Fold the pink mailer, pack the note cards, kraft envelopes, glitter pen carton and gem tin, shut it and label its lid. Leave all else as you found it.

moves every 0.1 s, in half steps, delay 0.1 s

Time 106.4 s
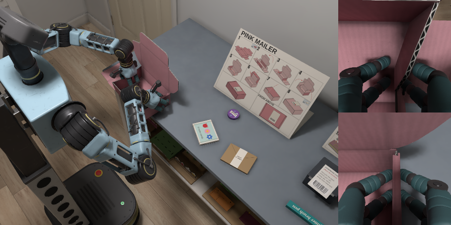C553 R484785482551575541562500422002t519493629i519512631m481512630r481493630e466763386 L444790514499600500437500578011t518514631i519487631m481487631r481514631e372733539

hold
Lr500499500
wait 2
R498502498504500496500t500519489i500468479m500468480r500529480 Lr500499500
R500506496508500490500t500517491i500472483m500472483r500525483
R500508496512498484500t500514493i500475486m500475486r500522486
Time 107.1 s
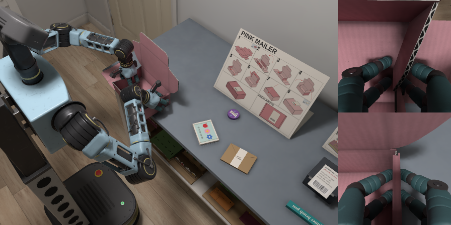C553 R484785482552575541562500422002t519493629i519512631m481512630r481493630e466763386 L444790515499600500437500578008t518513631i519489631m481488631r481513631e372733539

R500512496514498482500t500513494i500477488m500477488r500520488 Lt500502500i500497500m500498500r500501500
R500516498514500484500t500513494i500479489m500480490r500519490e496500476
R500520498512500486500t500512494i500480490m500482491r500518491
R502526500i500481491m500482492
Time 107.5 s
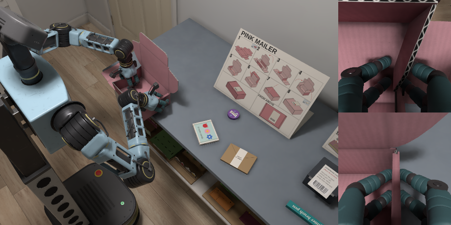C553 R484785481557568546563500422004t519492630i519512631m481511630r481492630e465763382 L444790514499600500437500578011t518514631i519487631m481487631r481514631e372733539

R502530500i500482491m500482492r500517492
R504532500t500511494m500483492r500516492
Rt500511495i500482492m500483493 Lt500497500i500503500m500502500r500498500
Ri500483492r500516493
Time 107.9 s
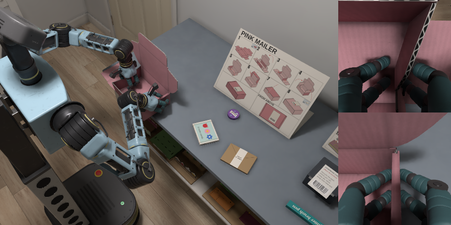C553 R484786482557568547563500422004t519492630i519512631m481512630r481492629e465762382 L444790514499600500437500578013t518515631i519486631m481486631r481514631e372733539

hold
Rm500483493r500515493
Li500501500m500501500
Li500501500r500498499
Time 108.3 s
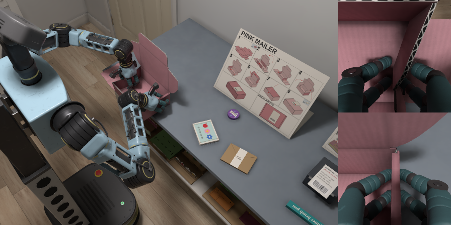C553 R484786482556569546563500423004t519492630i519512631m481512630r481492630e466762382 L444790514499600500437500578008t518512631i519489631m481488631r481513631e372733539

hold
Lm500501500
hold
hold
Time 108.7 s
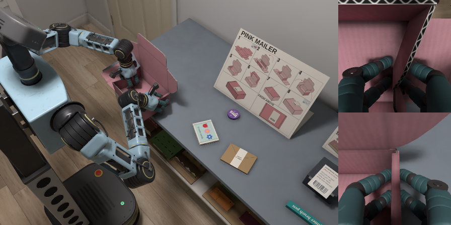C553 R484786482556569546563500423004t519492630i519512631m481512630r481492630e466762382 L444790514499600500437500578007t518512631i519489631m481489631r481512631e372733539

R504510496500502498500t500506498i500491497m500492497r500508497
R502496496492502508500t500501500i500501500m500499500r500501500
R500482496t500498500i500502500m500502500r500498500
R498466496t500500499i500501500m500501500r500500499
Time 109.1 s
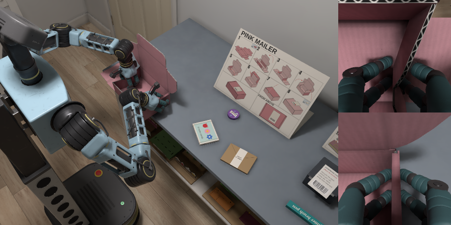C553 R484786482554572543563500422006t519491631i519513631m481513630r481491630e466763383 L444790515499600500437500578007t518512631i519489631m481489631r481512631e372733539

R492442492t500498499i500501499m500502499r500498499 Lt500502500i500496500m500497500r500502500
R484422488t500500499i500500499m500500499r500500499e514488512
R478410482504500496500t500485500i500512500m500513500r500486500e516486514 Lt500502500m500497500r500503500
R476408482t500490501i500507501m500508501r500492501e516488518 L498496498t500502500i500497500m500497500r500502500
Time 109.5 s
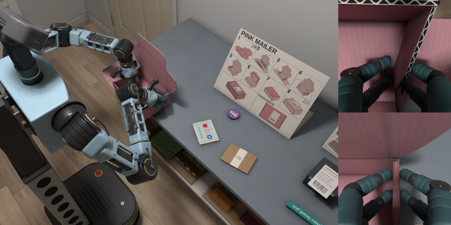C553 R482775480554572544563500422014t519486630i519516630m481517630r481487630e468761386 L444790514499600500437500578012t518514631i519486631m481487631r481514631e372733539

R478426490500496498500t500482501i500517501m500518501r500481502 L498470498500500498500t500502500r500502500
R480450502498490500500t500476500i500525500m500525500r500474501 L496436498
R482470510496486502500t500467500i500534500m500534500r500465501 L496404500
R484480516494486504500t500472500i500529500m500529500r500469500 L494392500496498500500t500506500i500494500m500494500r500506500
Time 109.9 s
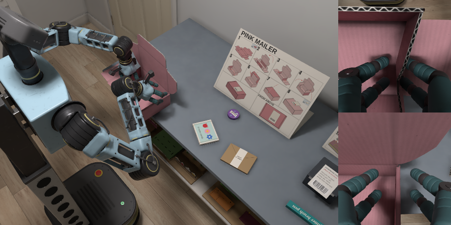C553 R479765479553572545565500424056t519464632i519536632m481537631r481466632e469760388 L444784514500600500437500578015t518516631i519484631m481485631r481516631e371732539

R484484518494486504500t500482499i500519499m500517499 L482418502478486502500t500517500i500483500m500482500r500517500
R484488518494486504500 L466456503456470503500
R482492520494484504500 L454486505438458505500i500488500m500488500
R480494520496484504500m500501500 L448498509430454505500
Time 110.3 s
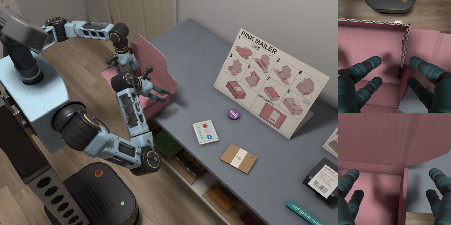C553 R476763483547575547572498430103t519440631i519559631m481559631r481441632e470759393 L440772514500598481428514568046t518532631i519469631m481469631r481531631e366729542

R478498520496484504500 L446502509428452505500
R480500518496486504500 L444504507428452505500
R480502518494486506500 L444506505428450509500
R480504518494486506500 L444506505430450515500
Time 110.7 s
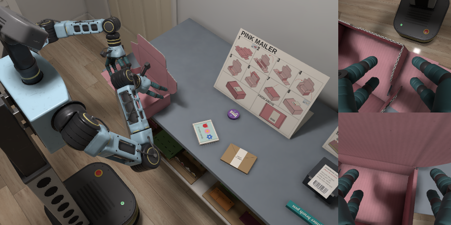C553 R473763486542577549577498436104t519440631i519560631m481560631r481441632e470759395 L432772515507585448414531541049t518533631i519467631m481467631r481533631e354732543

R480504518494484504500 L446506505432452521500
R480506516496484504500e504494514 L446508503432452525500
R480506516496484504500 L446508503432452527500e432502489
R482508516496486504500 L446508501432452527500
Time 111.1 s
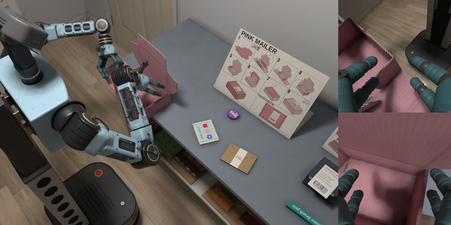C553 R470764489536579549582498443104t519440631i519560631m481560631r481441632e470759399 L423772515517561423404529503050t518533631i519467631m481467631r481533631e341735541

R482512514494486504500 L444506501434452527500
R484516512494484506500 L444506501434452529500
R488520510494484506500 L444506501433454531500
R492522506496486504500 L448506499435456531500
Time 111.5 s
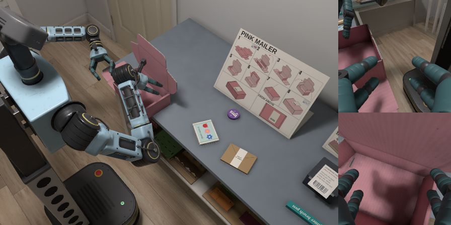C553 R467766492530582549587499450104t519440631i519560631m481560631r481441632e470759401 L415773515533533411405509468050t518533631i519467631m481467631r481533631e329734539

R496516502498490502500 L462504499454470523500
R498510498498494502500
hold
hold
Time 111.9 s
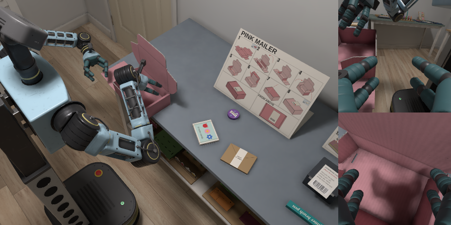C553 R466769492525583549589499455104t519440631i519560631m481560631r481441632e470759400 L409773516544516412412488454050t518533631i519467631m481467631r481533631e322732537

R500500498
L498500496500500500500
hold
hold
R500508498500496502500 L482500498480486512500
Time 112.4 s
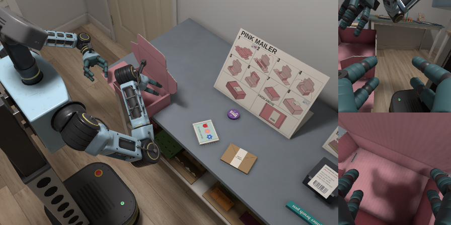C553 R466769492525583549589499455104t519440631i519560631m481560631r481441632e470759400 L409773516544515412412487454050t518533631i519467631m481467631r481533631e321732536

R500516498498492502500 L466502497460472523500
R500522498496490502500 L454504495448464529500e450490475
R498522496496492502500 L454504495445464531500e441510455
R500524496498494502500 L454508495443462531500e433532435
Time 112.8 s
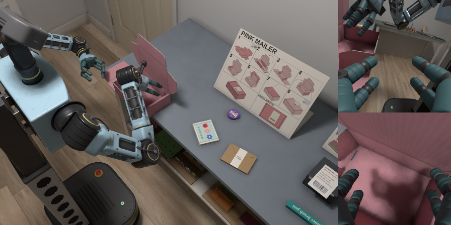C553 R466771492523584549591500458104t519440631i519560631m481560631r481441632e470759399 L405773516554505416420471447050t518533631i519467631m481467631r481533631e317730535

R500526496 L452514497439460533500e427542417
R500526498 L452524497437456535500e428544405
R500526498 L458532499435454537500e434542397
R500528498 L468542499435454537500e446540395
